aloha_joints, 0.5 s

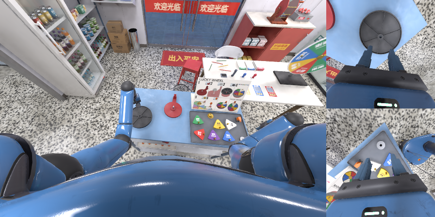R joints 64 23 85 0 -108 -120, 300 -656 179, 0 0 -100, -83 55 0, 56. L joints -3 18 94 0 -112 26, 535 192 184, 0 0 -100, -39 92 0, 46. Torso joints 843. Base. Camera 97 -3 902, 50 -2 -87, -3 -100 0
[-0.051, 0.315, 1.639, 0.002, -1.955, 0.448, 0.49, 1.109, 0.409, 1.479, 0.001, -1.885, -2.094, 0.60, 0.843, 0.000, 0.000, 0.000]

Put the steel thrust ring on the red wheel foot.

[-0.051, 0.313, 1.636, 0.002, -1.951, 0.448, 0.49, 1.109, 0.408, 1.476, 0.001, -1.881, -2.094, 0.60, 0.792, 0.000, 0.000, 0.000]
